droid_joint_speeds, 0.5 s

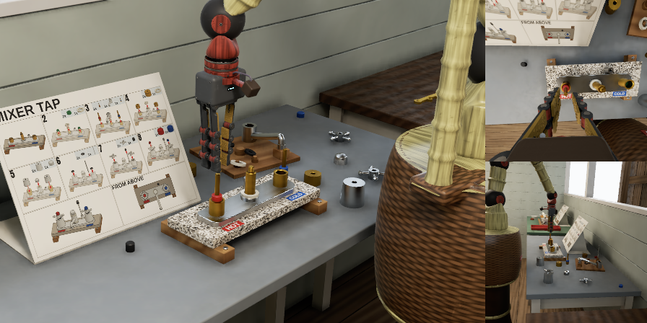R joints -49 9 36 99 -1 35 39, 364 376 179, 1 0 -100, 17 -98 1, 25. Torso joints 294. Base. Camera -809 1242 810, 72 -57 -40, -60 -80 4

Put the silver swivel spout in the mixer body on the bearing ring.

[0.40, -0.03, -0.06, -0.02, 0.03, 0.12, -0.39, 0.60, 0.000, 0.000, 0.000, 0.000]
